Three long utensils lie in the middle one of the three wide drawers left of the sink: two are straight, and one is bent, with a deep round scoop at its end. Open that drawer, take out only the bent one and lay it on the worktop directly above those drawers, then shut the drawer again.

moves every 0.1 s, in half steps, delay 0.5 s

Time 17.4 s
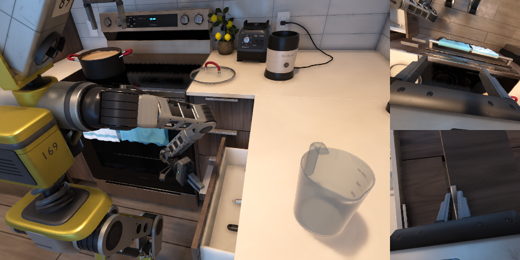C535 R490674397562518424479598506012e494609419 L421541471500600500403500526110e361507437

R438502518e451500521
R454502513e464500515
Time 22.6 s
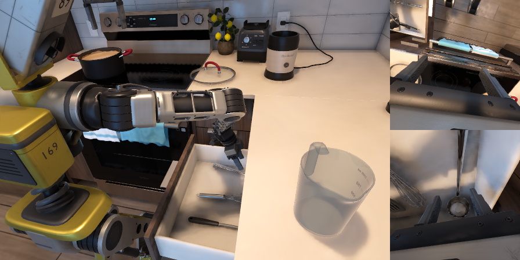C535 R540688442540592493519499598061e519585396 L421541472500600500403500526110e361507437

R526566491
R518550494
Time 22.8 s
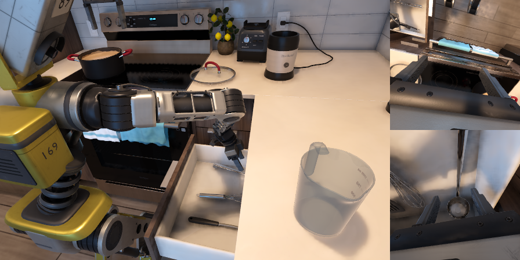C535 R541690442540591492520499598069e519587397 L421541472500600500403500526110e361507437

R510534498
R504520500
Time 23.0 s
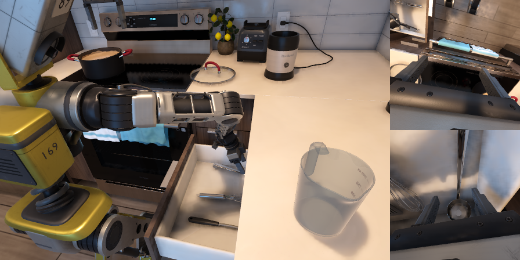C535 R543695441540592492520500598069e518588398 L421541471500600500403500526110e361507437

R502510500
hold
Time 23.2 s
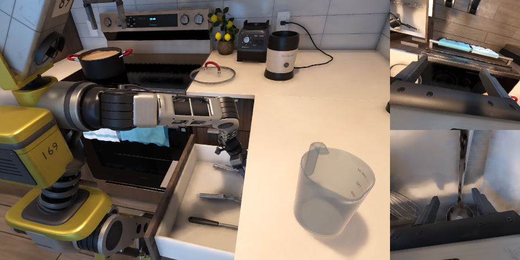C535 R547704440540592492520500598069e514597401 L421542472500600500403500526110e361507437

hold
R500504500500500500460
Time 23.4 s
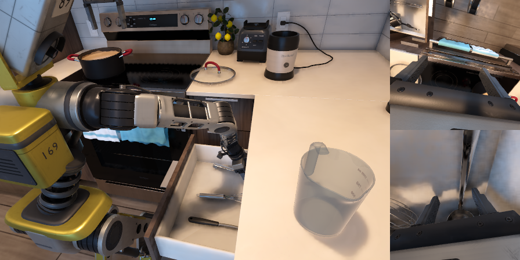C535 R548708440540592492520500598069e511600403 L421541472500600500403500526110e361507437

R500504500500500500460
R500504500500500500460
